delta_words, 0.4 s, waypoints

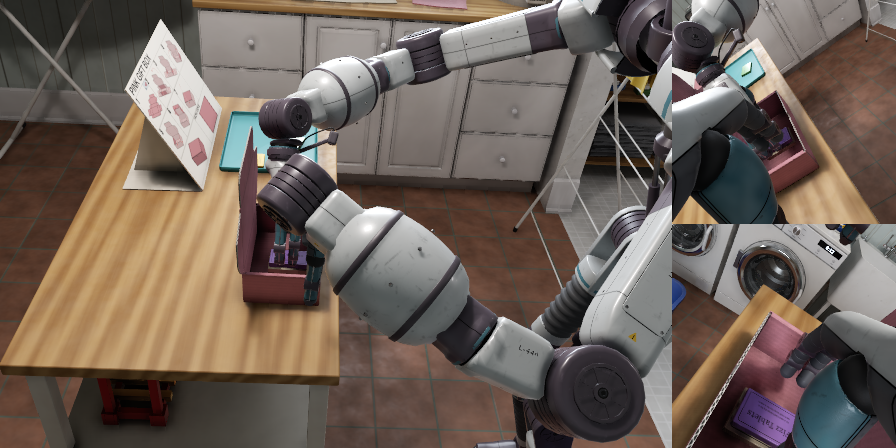R -45 864 1061, 0 100 0, -2 0 -100, 85, tips 21 5 153, 30 110 155, 5 111 154. L 5 723 829, 0 100 0, -4 0 -100, 119, tips 21 14 152, 30 -129 154, 6 -130 155. Base. Camera 1772, 4 61 79, 100 -6 0

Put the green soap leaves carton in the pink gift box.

R left 2 up 51 away 49 cw 1 open 1t500500500i500500500m500500500 L right 1t500500500i500500500m500500500 B500500500
